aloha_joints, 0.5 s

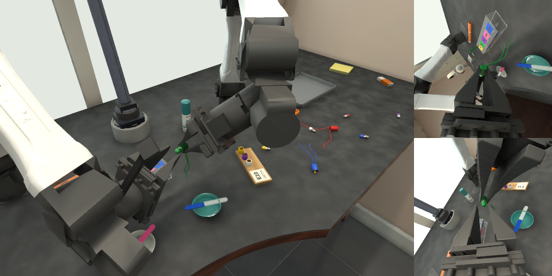R joints 23 27 110 62 14 89, 290 -9 136, -46 86 -22, 87 38 -31, 23. L joints 30 18 94 65 36 -28, 275 29 128, -38 -72 -58, 70 19 -69, 13. Camera 623 -146 447, -66 43 -61, 54 84 0
[0.524, 0.310, 1.648, 1.127, 0.620, -0.484, 0.17, 0.409, 0.466, 1.921, 1.080, 0.238, 1.557, 0.30]

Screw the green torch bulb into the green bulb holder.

[0.523, 0.305, 1.646, 1.129, 0.624, -0.478, 0.04, 0.377, 0.504, 1.869, 1.208, 0.248, 1.388, 0.30]
